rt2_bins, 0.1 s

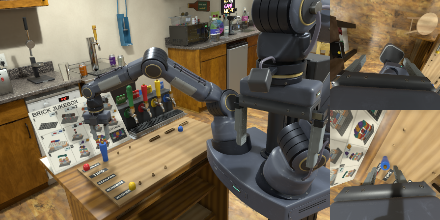R 556 -430 137, 0 0 -100, -85 53 0, 48. L 331 370 428, 0 0 -100, 42 -91 0, 110. Base. Camera 631 677 674, -31 -87 -38, -93 36 -8

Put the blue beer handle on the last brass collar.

0 128 128 121 128 128 128 143 128 128 128 128 128 128 0 128 128 128
